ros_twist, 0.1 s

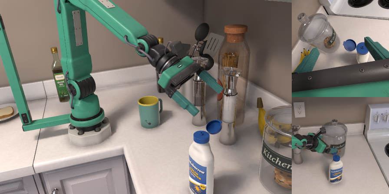R 406 316 279, 65 51 -56, 54 -83 -13, 110. Camera 967 34 578, -89 20 -42, 25 97 -8

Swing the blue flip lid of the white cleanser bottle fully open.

twist: {linear: {x: -0.064, y: -0.081, z: 0.046}, angular: {x: 0.00, y: 0.00, z: 0.00}}
gripper: {position: 0.110}
